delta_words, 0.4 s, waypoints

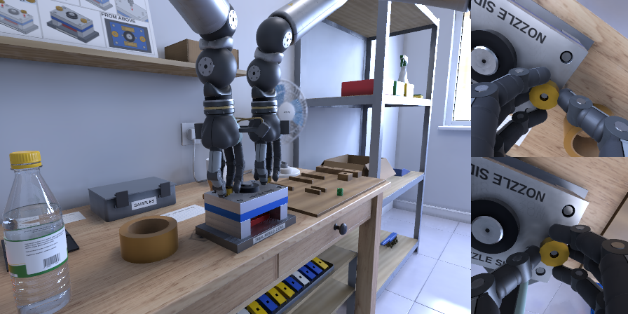R 68 144 630, 2 100 4, 32 -5 95, 22, tips 0 -16 144, 23 9 144, 0 24 148, -23 9 144. L -25 144 538, 4 100 7, -32 8 -94, 22, tips 0 16 144, 23 -8 144, 0 -24 148, -23 -8 144. Base. Camera 1017, 0 15 99, 100 2 0

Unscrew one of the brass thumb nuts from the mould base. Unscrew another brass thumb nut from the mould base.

R right 4 up 1 away 1 tipnear 1 ccw 34 tipleft 3 open 2t500499500i500500500m500501500r500500500 L right 3 up 1 near 1 tipaway 1 ccw 34 tipright 3 open 1t500501500i500499500m500499500r500500500 B500500500
